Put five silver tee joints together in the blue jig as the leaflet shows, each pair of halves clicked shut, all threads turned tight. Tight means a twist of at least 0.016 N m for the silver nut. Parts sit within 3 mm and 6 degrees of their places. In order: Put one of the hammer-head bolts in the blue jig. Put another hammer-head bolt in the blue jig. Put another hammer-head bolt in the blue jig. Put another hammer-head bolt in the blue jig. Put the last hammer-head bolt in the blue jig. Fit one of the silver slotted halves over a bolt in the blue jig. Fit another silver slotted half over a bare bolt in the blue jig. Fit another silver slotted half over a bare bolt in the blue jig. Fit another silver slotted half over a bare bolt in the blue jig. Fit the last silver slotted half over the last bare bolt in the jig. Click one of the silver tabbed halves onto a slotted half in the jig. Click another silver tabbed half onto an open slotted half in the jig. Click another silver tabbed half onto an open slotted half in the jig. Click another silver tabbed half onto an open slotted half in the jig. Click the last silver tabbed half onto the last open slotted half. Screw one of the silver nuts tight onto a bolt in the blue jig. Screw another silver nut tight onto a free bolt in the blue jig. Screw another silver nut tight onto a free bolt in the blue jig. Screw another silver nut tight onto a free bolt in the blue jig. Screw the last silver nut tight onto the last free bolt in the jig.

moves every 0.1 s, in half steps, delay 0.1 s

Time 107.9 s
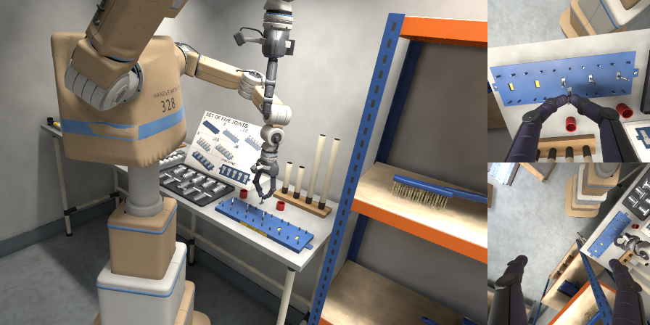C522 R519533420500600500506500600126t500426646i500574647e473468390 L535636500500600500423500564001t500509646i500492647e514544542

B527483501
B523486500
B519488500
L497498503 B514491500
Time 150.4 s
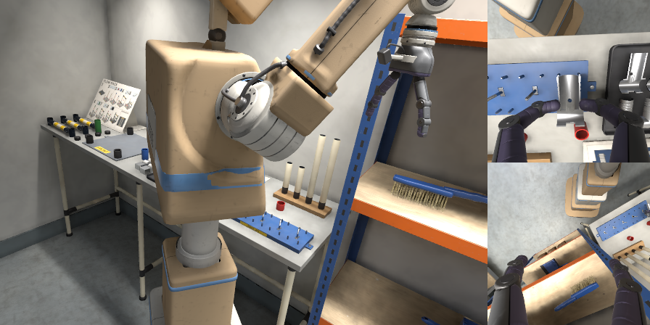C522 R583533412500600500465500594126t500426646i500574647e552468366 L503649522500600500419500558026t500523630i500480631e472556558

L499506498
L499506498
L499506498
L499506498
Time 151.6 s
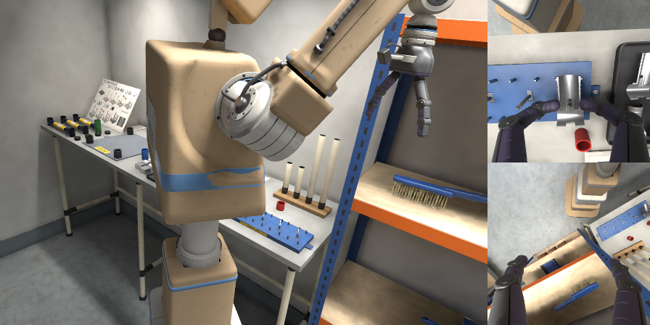C522 R583533412500600500465500594126t500426646i500574647e552468366 L503656522500600500419500558026t500523630i500480631e471559557

L499508498
L499506498
L499506498
L499508498
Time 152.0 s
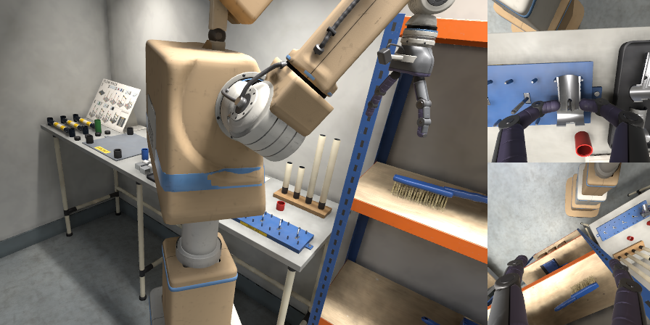C522 R583533412500600500465500594126t500426646i500574647e552468366 L503658522500600500419500558026t500523630i500480631e471560556

L499508498
L499508498
L499504498
L499500498
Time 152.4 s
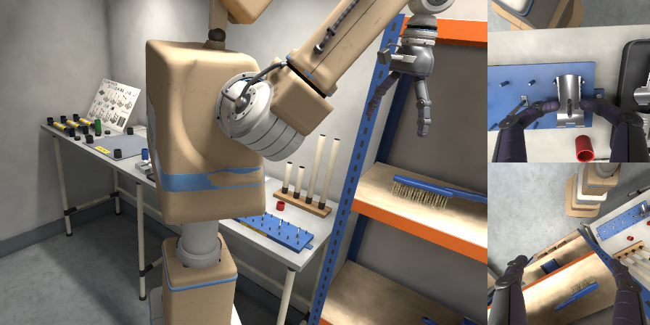C522 R583533412500600500465500594126t500426646i500574647e552468366 L503660522500600500419500558026t500523630i500480631e471561556

L499496498
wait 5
Lt500496498i500505498
Lt500499500i500501500
Lt500502500i500498500
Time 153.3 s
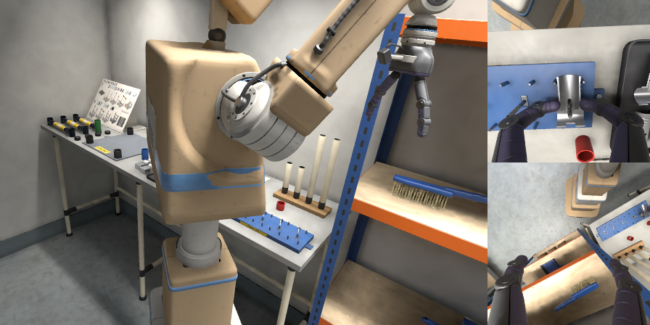C522 R583533412500600500465500594126t500426646i500574647e552468366 L503660522500600500419500558026t500523630i500480631e471561556

Lt500505500i500496500
Lt500508500i500491500
Lt500504500
Li500495500
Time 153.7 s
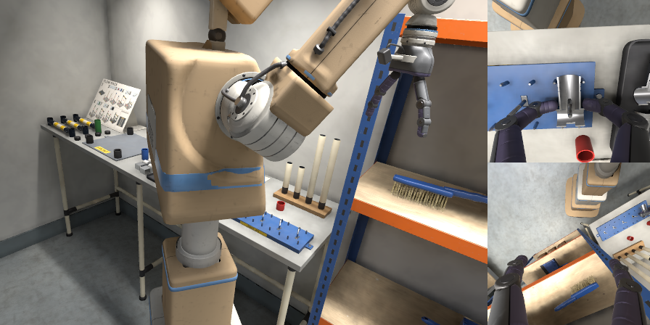C522 R583533412500600500465500594126t500426646i500574647e552468366 L503660522500600500419500558040t500530630i500474631e471561556

hold
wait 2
L499496498
L499490498
L499478498
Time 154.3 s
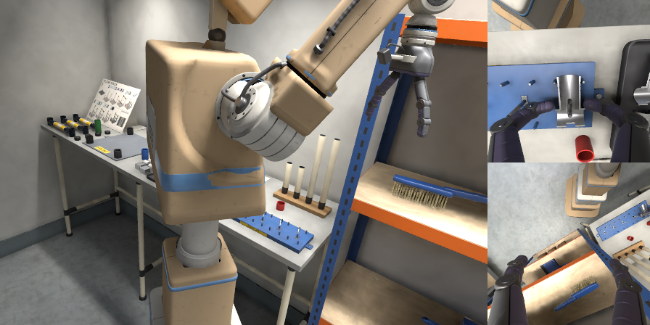C522 R583533412500600500465500594126t500426646i500574647e552468366 L503659522500600500419500558041t500529630i500472631e471561556

L499460498500502500500
L496442501
L484428506
L462432518
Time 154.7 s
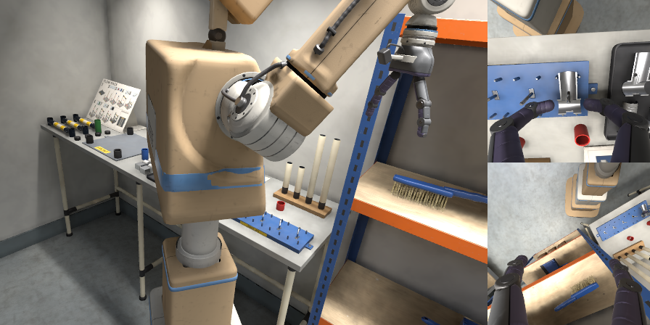C522 R583533412500600500465500594126t500426646i500574647e552468366 L501648523500600500419500559041t500529630i500472631e469555559

L435464534500502500500
L415490543
L409502550
L409502552
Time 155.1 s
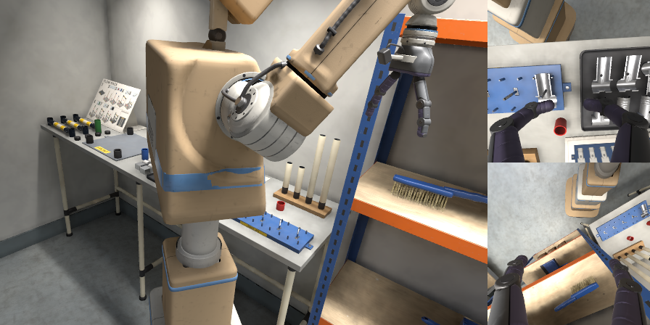C522 R583533412500600500465500594126t500426646i500574647e552468366 L485644532500600500420500560041t500529630i500472631e451544562

L410498554
L412496555498498499500
L412498556
L410496554500498500500
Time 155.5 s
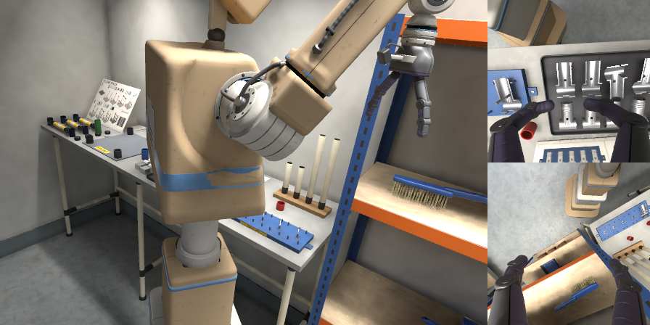C522 R583533412500600500465500594126t500426646i500574647e552468366 L466644544500600500419500559041t500529630i500472631e437530560

L411494552
L409492550
L407490551e473462484
L412496548e480478488
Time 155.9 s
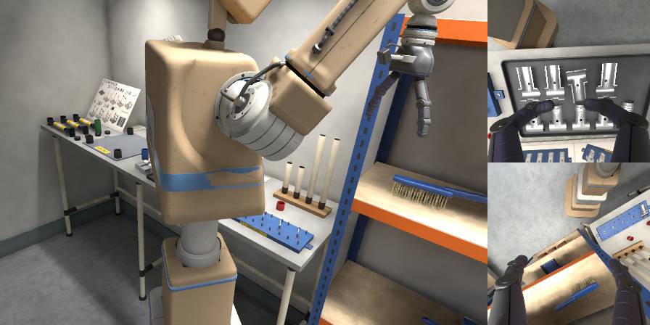C522 R583533412500600500465500594126t500426646i500574647e552468366 L447643556500600500419500559041t500529630i500472631e430519557

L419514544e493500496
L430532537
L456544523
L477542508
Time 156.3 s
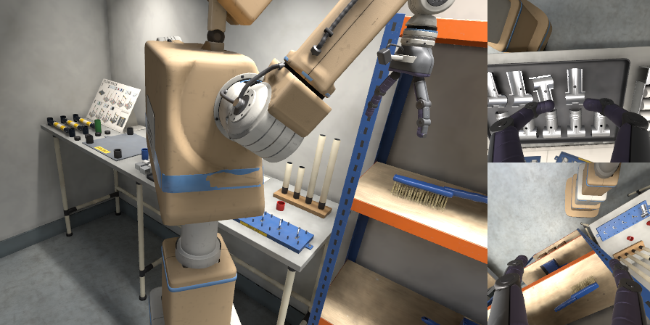C522 R583533412500600500465500594126t500426646i500574647e552469367 L433650565500600499419500559041t500529630i500472631e431524557

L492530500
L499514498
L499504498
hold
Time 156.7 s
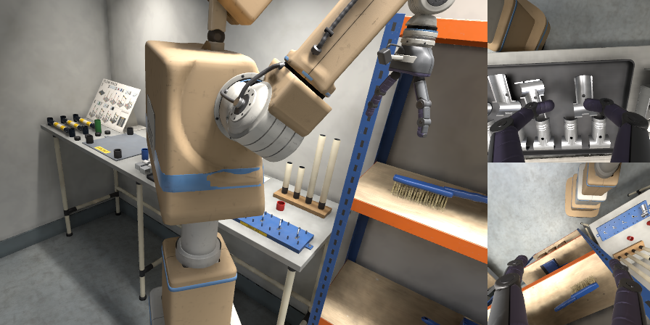C522 R583534412500600500465500594126t500426646i500574647e552469366 L432655565500600500419500559041t500529630i500472631e433528558

L499498498
hold
hold
L499474498
L498450499
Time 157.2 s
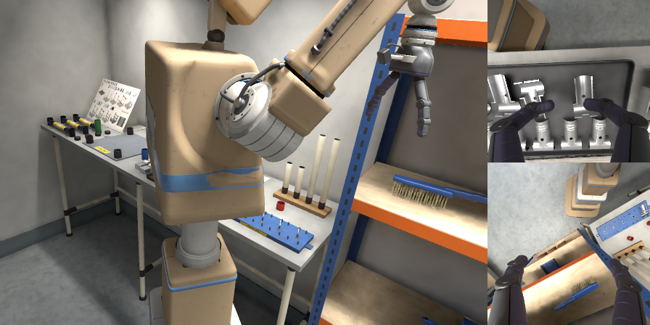C522 R583533412500600500465500594126t500426646i500574647e552469367 L432653565500600500419500559041t500529630i500472631e432526558

L493444509501498498500
L487454517500494500500
L480480526498490499500
L477510529500488500500
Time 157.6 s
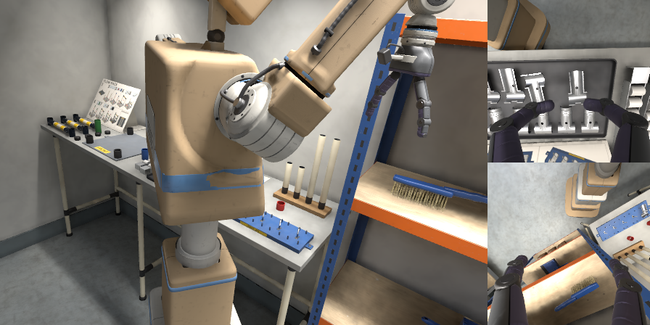C522 R583533412500600500465500594126t500426646i500574647e552469367 L430644569500600500417500555041t500529630i500472631e429519556

L484536519
L495546505
L499536498
L499522496
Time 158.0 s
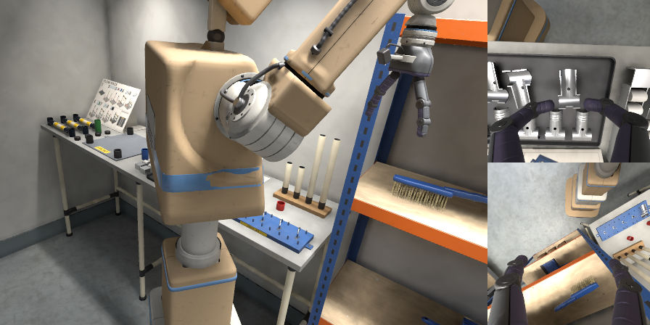C522 R583534412500600500465500594126t500426646i500574647e552469366 L428653572500600500415500553041t500529630i500472631e432528558

hold
L497500497
hold
hold
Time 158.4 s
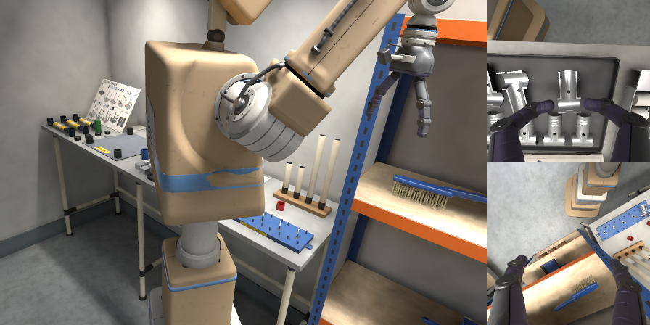C522 R583533412500600500465500594126t500426646i500574647e552469366 L428655572500600500415500553041t500529630i500472631e433529559

L499504498
L499514498
L499522496
L499526496
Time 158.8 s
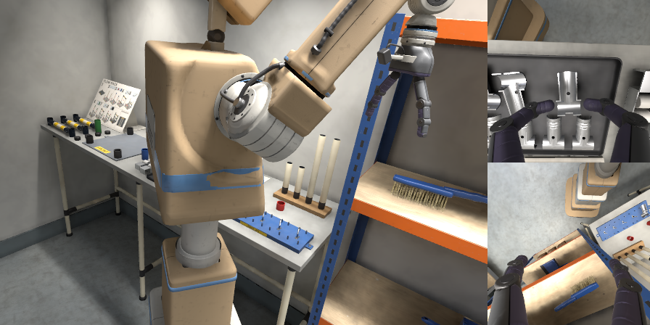C522 R583533412500600500465500594126t500426646i500574647e552469366 L427658572500600500415500553041t500529630i500472631e434533559

L499526498
L497520497
L499512498
L499506498
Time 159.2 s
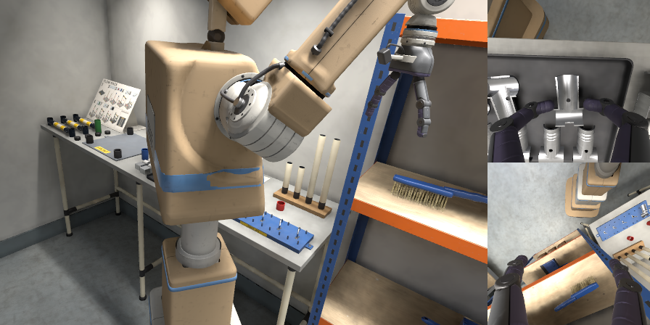C522 R583533412500600500465500594126t500426646i500574647e552469366 L427663571500600500415500553041t500529630i500472631e436538559

hold
hold
hold
Lt500492500i500505500
hold
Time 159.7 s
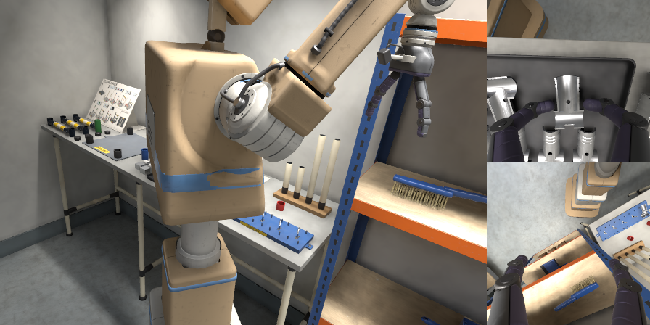C522 R583533412500600500465500594126t500426646i500574647e552469366 L427664571500600500415500553039t500528630i500473631e437538559

Li500505500
Lt500500499i500505500
Lt500502499i500503498
Lt500500498i500506497
Lt500496498i500507496
Lt500497499i500504499
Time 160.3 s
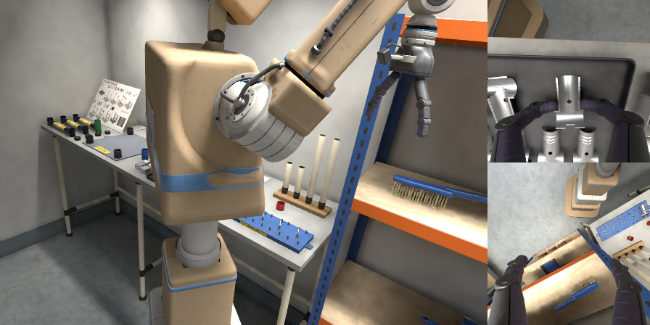C522 R583533412500600500465500594126t500426646i500574647e552469366 L427663571500600500415500553029t500524629i500478629e437538559

L499492498t500497500
L501486498
L501472498t500497499i500504499
L501454496t500496498i500505498
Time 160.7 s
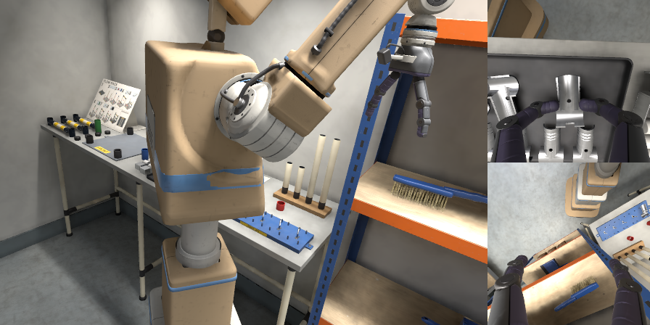C522 R583533412500600500465500594126t500426646i500574647e552469366 L427661572500600500415500553027t500522630i500479630e435535559

L509438490t500495498i500506498
L524426480i500508497
L544432469t500495498
L564454456498502499500
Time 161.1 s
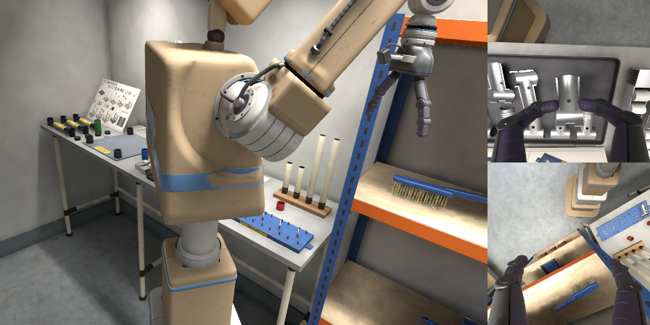C522 R583533412500600500465500594126t500426646i500574647e552469366 L433647568500600501415499552026t500522630i500479630e430521557

L578478445
L584496442
L587504441
L583506440500502500500
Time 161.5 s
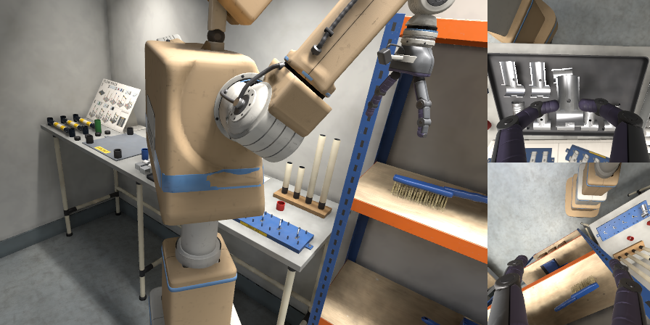C522 R583534412500600500465500594126t500426646i500574647e552469367 L451645556500600500415500553026t500522630i500479630e431522558

L583504440
L583502440501502498500
L583500442
L585500441500504500500
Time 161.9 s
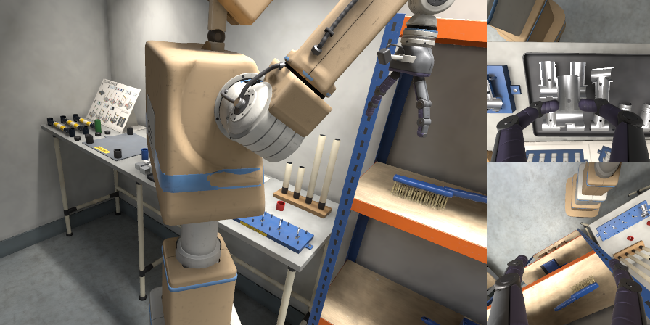C522 R583533412500600500465500594126t500426646i500574647e552469366 L469646544500600500416500554027t500522630i500479630e438532560

L587498441
L584496444500504500500e577560507
L584494444e588554504
L586492443500502500500
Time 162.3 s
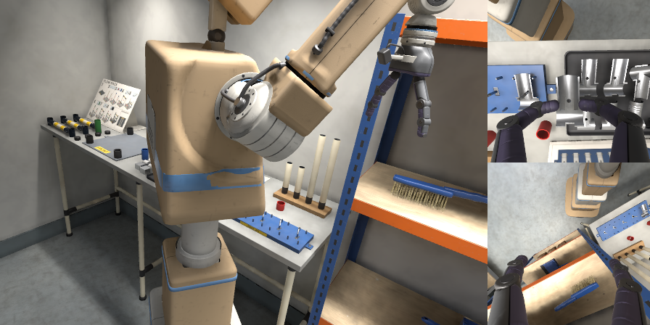C522 R583533412500600500465500594126t500426646i500574647e552468366 L488646532501600500418501557027t500522630i500479630e454545562

L583492442499502502500
L583488442
L579486441502502501500e611528475
L576486442e616506472
